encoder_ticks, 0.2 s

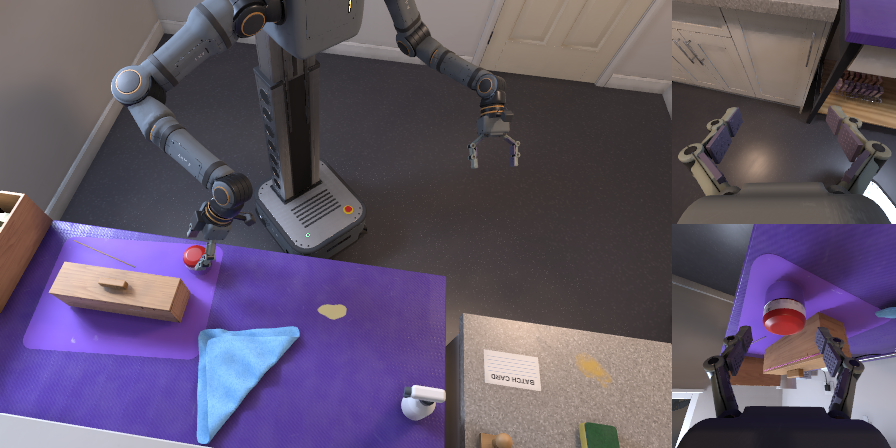R joints -13 73 104 42 -98 119, 364 -576 81, -15 -52 -84, 96 -27 0, 84. L joints 6 24 96 56 -52 144, 614 232 66, 72 -44 -54, -51 -86 2, 106. Torso joints 800. Camera 924 -610 1011, -39 33 -86, 60 80 3
1904,2878,3227,2525,934,3401,84,2112,2317,3139,2682,1459,3684,106,800

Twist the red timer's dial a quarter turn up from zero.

1904,2837,3202,2482,947,3377,84,2112,2316,3139,2682,1460,3684,106,800
